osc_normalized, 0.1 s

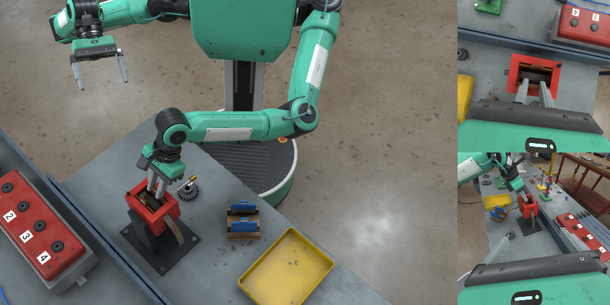R 441 -358 375, 77 36 -53, 53 -82 22, 110. L 698 -176 257, 33 -26 -91, -61 -79 1, 24. Base. Camera 1219 79 1228, -56 -7 -83, -11 99 0

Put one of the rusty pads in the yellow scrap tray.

[0.000, 0.000, 0.000, 0.000, 0.000, 0.000, -1.00, -0.005, 0.000, 0.104, 0.000, 0.000, 0.000, 1.00, 0.000, 0.000, 0.000]
